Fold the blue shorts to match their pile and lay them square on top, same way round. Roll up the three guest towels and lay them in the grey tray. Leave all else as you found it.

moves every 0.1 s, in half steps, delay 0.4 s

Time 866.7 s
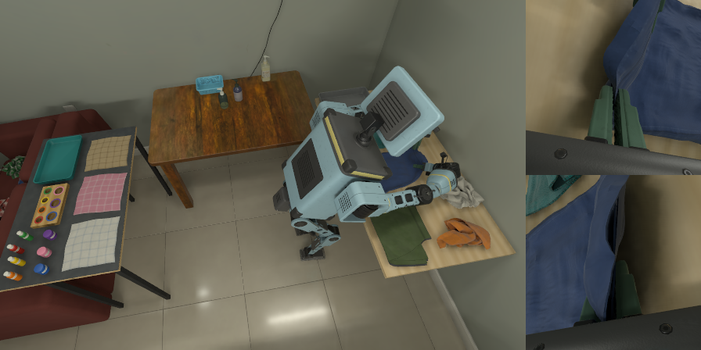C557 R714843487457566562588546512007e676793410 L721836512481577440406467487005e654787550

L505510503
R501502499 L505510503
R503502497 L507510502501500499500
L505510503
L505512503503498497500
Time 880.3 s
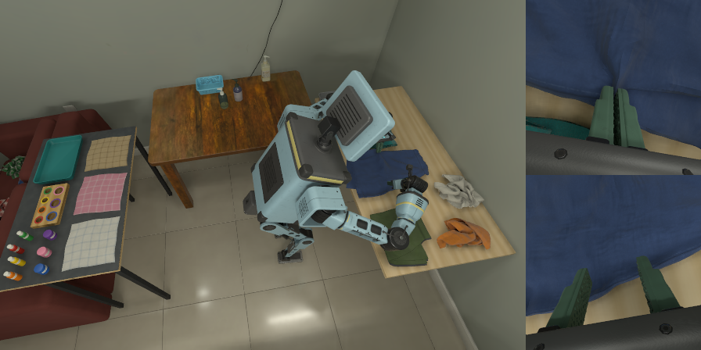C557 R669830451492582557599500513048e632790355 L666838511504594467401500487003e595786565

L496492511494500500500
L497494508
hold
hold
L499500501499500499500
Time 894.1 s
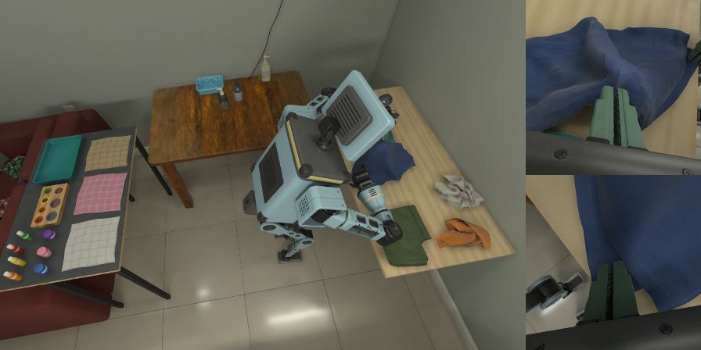C557 R622848463511591541596501472003e631799365 L664807508508578438401500487003e590780571

R502506485499498501500 L503512503503500500500
R501506486 L503510503
R502506487497498500500 L501510501
R502504487 L500512503
R502504487499498501500 L501512504503500500500
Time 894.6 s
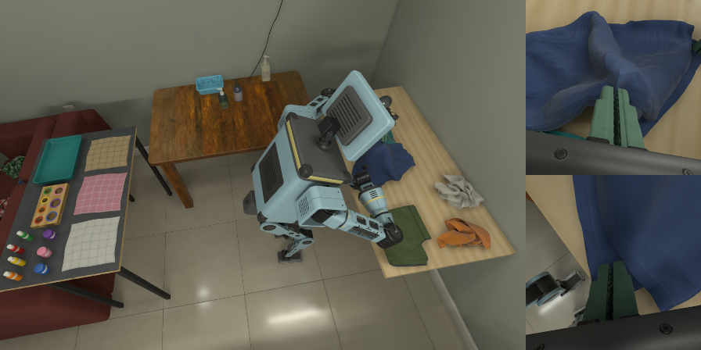C557 R622848461511590541596500474003e631799362 L665810509508579439401500487003e590781571

R502506487 L501510504
R502504487500498500500 L503510503503500500500
R501504486497498500500 L503512503
R501506489497498500500 L501512501
R501506489 L501510504503500500500
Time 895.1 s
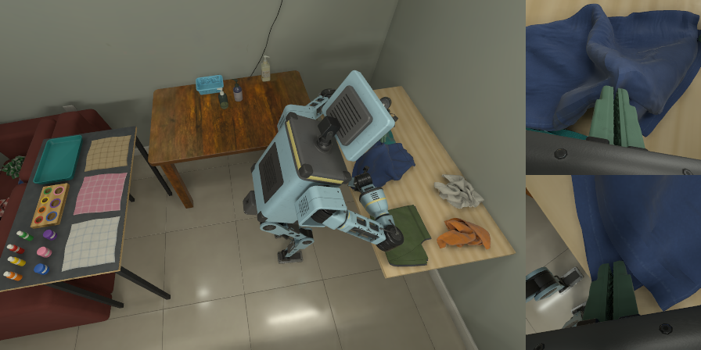C557 R623848458510591541597500476003e630798359 L665813509508580441401500487003e590782571

R501504486499498501500 L501510504
R502504485499498501500 L503510503
R502506487500498500500 L503510503
R502504490 L503508503503500500500
R501504492497498500500 L501506501
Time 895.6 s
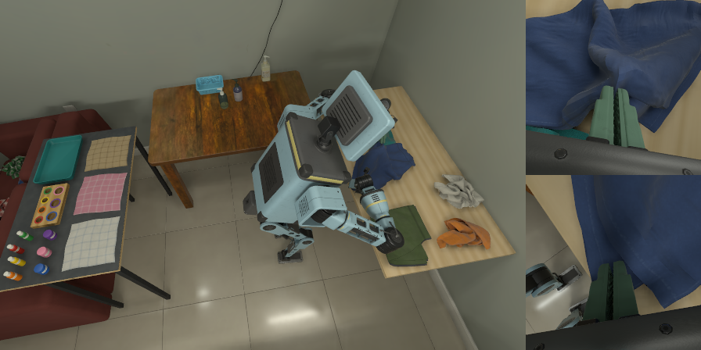C557 R623848455510591541597500477003e629797356 L665816510508581442401500487003e590783570

hold
hold
hold
hold
hold
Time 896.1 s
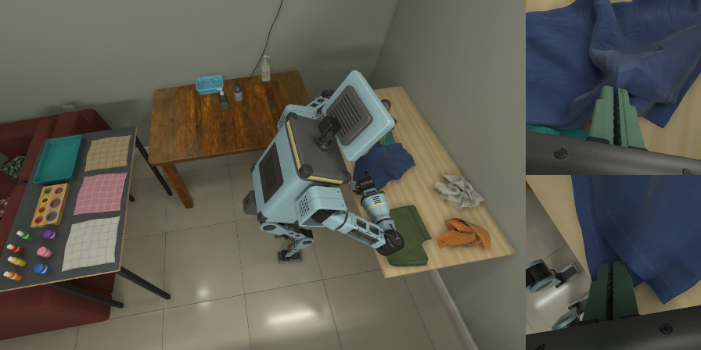C557 R623848453509591541598500479003e629797353 L666819511508582443401500487003e590784570

R500498497 L499492499
R500490497 L497484497503500500500
R499482499 L496480496
R499478499e507482499 L495480494503500500500
R501478499 L493480495
R501478499500500500504 L493478495503500500500
R500480497 L492480494504500502500
R500478497500500500503 L491484492
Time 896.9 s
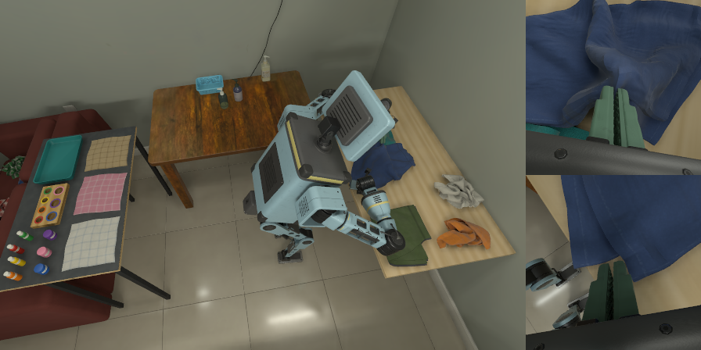C557 R623846452509591541598500479004e629796353 L665816510508583444401500486003e590782570

R500478497500498500500 L491488492501502501500
R499480496499496501503 L492490494501500501500
R502480493497494500500 L491494492
R504478489497492500503 L489494494
R504478486499492501500 L489494494e493492507
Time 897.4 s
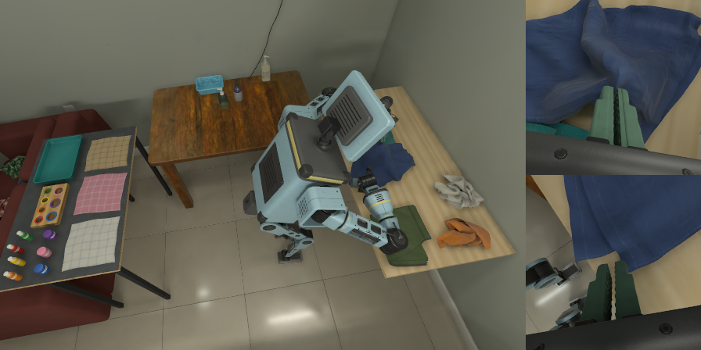C557 R624840452509591541598500479006e630792353 L663811508507584447401500486003e591780571

R505478485497492500500 L488494492501502499500
R508480482497492500500 L485496492
R508480479497492500504 L485496492501500501500
R511480477497492500500 L485494492
R513480475496490501500 L482494492
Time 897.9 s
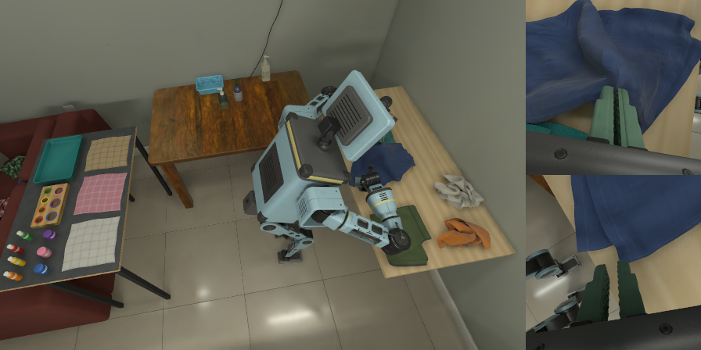C557 R624834449506592539599500485011e631787351 L660809506507585447401500486003e590778571

R514480474496490501500 L482496492
R514478474497492500505 L482496492
R516480473497492500500 L482496492501500501500
R516482473496490501500 L481496490
R516482473496490501500e493480480 L481496490
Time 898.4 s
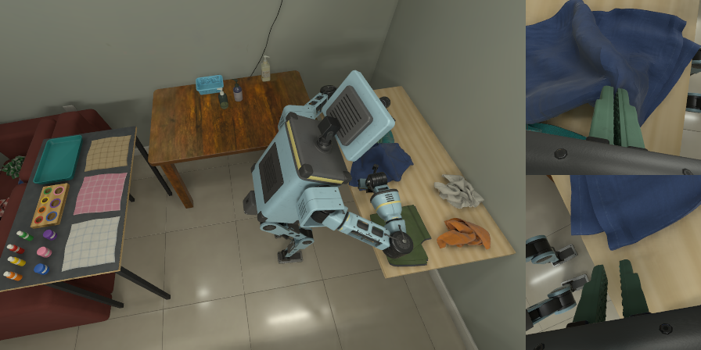C557 R628828443503593537600500494015e630782346 L656808504507585448401500487003e588778573

R517480474497490500504e493478483 L481498493
R517482477497492500500 L479498492501500499500
R518482478496492501500 L479498492
R518482481496490501500 L479498492
R516484485497490500505 L479498492501502501500
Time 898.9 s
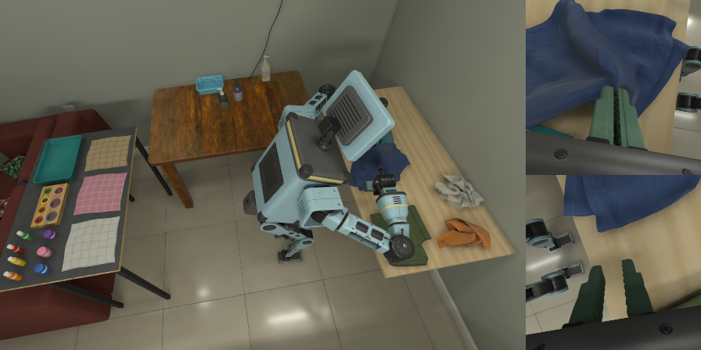C557 R633822435499594534600500504024e627776339 L650807501507586449401500486003e586777574

R516484488497490500500 L479500492
R515484490496488498500 L478500490
R515484492496486498500 L478500490
R516486494494484500504 L476500491501500501500
R519486494494484500500 L476502491
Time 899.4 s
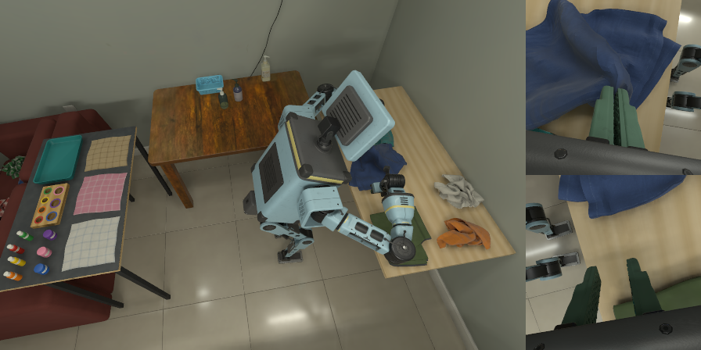C557 R637818430496595531599500512029e626774337 L645806499507586450401500487003e584777575

R519488494496484498503 L478502493
R519488494495484497500 L478504493
R520488496495486497500 L476504491501500499500
R520488496496486498500 L478504490
R519490497496486498504 L479502492501500501500
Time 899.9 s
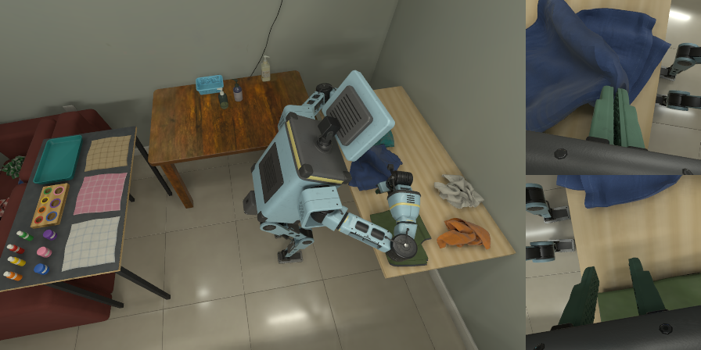C557 R642814428493596526597500526036e628771339 L639807497506587451401500487003e583777577

R519490497496488498500 L478504493
R520490498496488498500 L478504493
R520492498496488498500 L479504492e493494507
R517492498496488498503 L481504493
R517492498496488498500 L481504493501500499500
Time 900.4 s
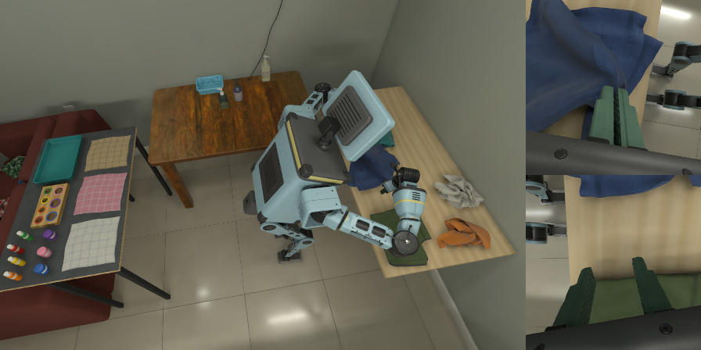C557 R648810427491598520592500540040e630769342 L632808494506588452401500487003e580777578

R517492501497490500500 L481504493
R516494500497490500500e505488512 L482506495501500501500
R514494501496492498500 L486504496
R508496501499496499500 L490502498
R501500499500498500500
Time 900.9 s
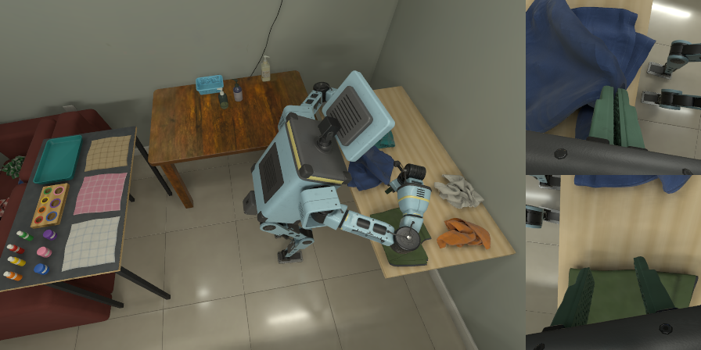C557 R653808427490598516586500550043e632767346 L627810492507588453401500486003e578777579

hold
R500500500
hold
hold
hold
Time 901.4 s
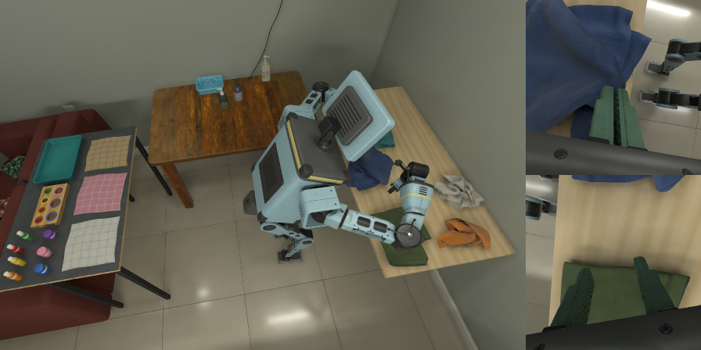C557 R655807427490598514584501554043e632766347 L624810492506588453401500486003e578777580

hold
R500500500500498500500 L499498487500502500500
R500500500500496500500 L497498476
R501500501499494499500 L495500473500502500500
R501498501499494499500 L493500474500502500500
R501498501500494500500 L494500476500504500500
R503498503500494500500 L492500475
R501500504499494499500 L491498478500504500500
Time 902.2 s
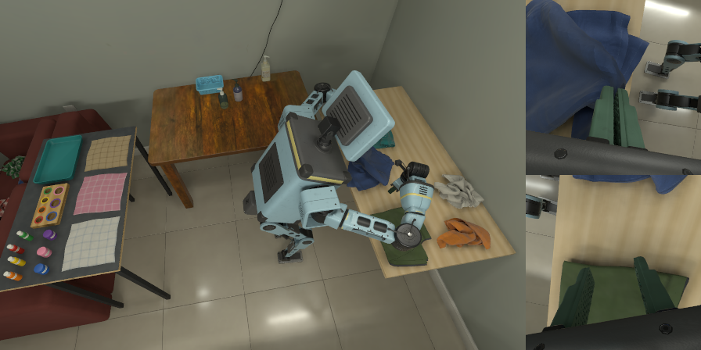C557 R655807427490599514583501556043e632766348 L624810488506588453401500487003e580777578

R501500504499494499500 L490498482
R501500504500492500500 L489500488500504500500
R501498504500492500500 L488500492500504500500
R502500506499490499500 L485500498500506500500
R502500509499488499500 L483500505500510500500
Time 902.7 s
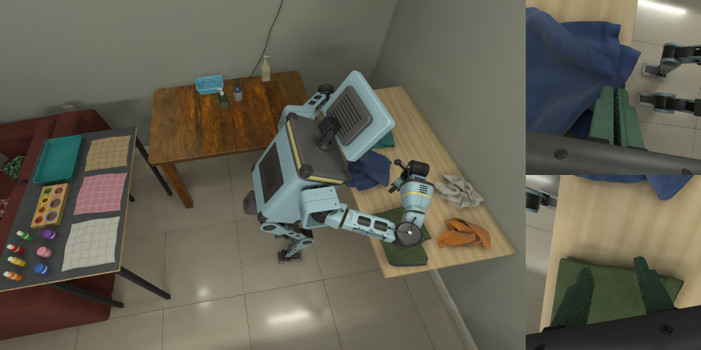C557 R655807428490599512580500561043e633765349 L622810482504588453400500490003e585778575

R502502511499488499500 L479500513500512500500
R502502514499488499500 L476500518500512500500
R502504517499486499500 L474500525500512500500
R503504519497486497500 L475500530500512500500
R503504519497486497500 L477500531500512500500
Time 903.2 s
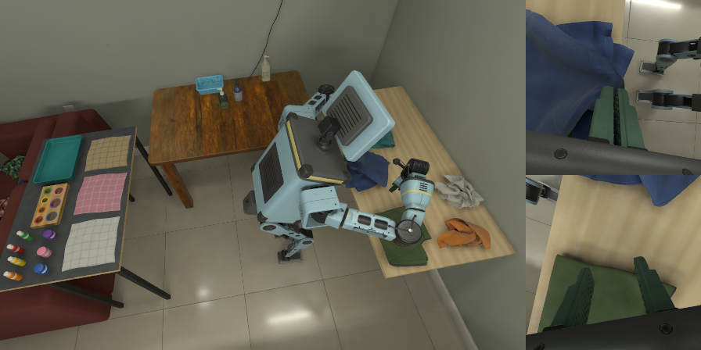C557 R656807429490599511573500568043e634765351 L618810481502588453400500497003e585778575

R502502520499486499500 L478502530499512501500
R503502519499486499500 L481502530500514503500
R503504519499486499500 L483500529501514501500
R502504517499488499500 L485500529500512500500
R500502518499488499500 L485500529500512500500
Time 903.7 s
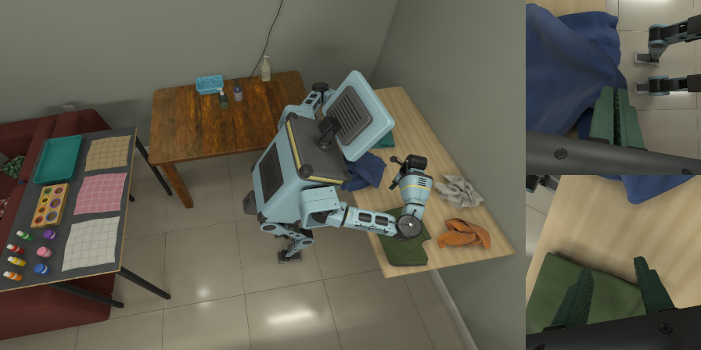C557 R657808434490599508564500577043e636765357 L612810489497588453400501508003e577778580

R502502520500488497500 L484500530500512500500
R502502520500490497500 L485502532500514500500
R502502520499490499500 L487502530500514500500
R502502520499488499500 L490500531501512501500
R502502520499488499500 L491500532501512501500
